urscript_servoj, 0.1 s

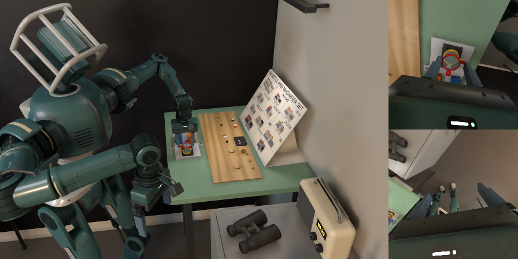R joints 111 43 -97 89 -75 98 -133, 495 -223 260, 0 0 -100, 0 -100 0, 110. L joints 98 92 -115 135 78 -78 -14, 281 348 58, 0 0 -100, -85 -52 1, 52. Torso joints 466. Base. Camera 871 -718 904, -38 75 -54, 90 43 -4
servoj([1.9289, 0.7463, -1.6860, 1.5564, -1.3102, 1.7032, -2.3291]) # right
rq_move(0) # right
servoj([1.7026, 1.6042, -2.0068, 2.3528, 1.3554, -1.3602, -0.2490]) # left
rq_move(134) # left
set_torso([0.466])
set_base([0.000, 0.000, 0.0000])

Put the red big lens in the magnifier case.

servoj([1.6989, 1.6016, -2.0088, 2.3491, 1.3526, -1.3552, -0.2494]) # left
rq_move(144) # left
set_base([0.000, 0.000, 0.0002])
